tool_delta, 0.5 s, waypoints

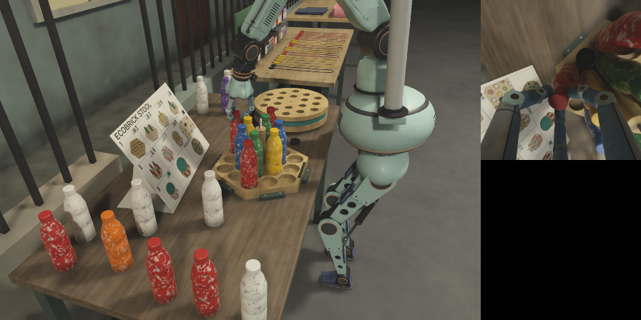R -36 546 1161, -16 98 14, 43 20 -88, 25, tips 0 -23 146, 17 10 144, -17 8 144. Base. Camera 724, -2 54 84, 100 4 0

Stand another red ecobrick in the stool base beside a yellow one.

R500500500500500500504t500499500i502501500m498501500
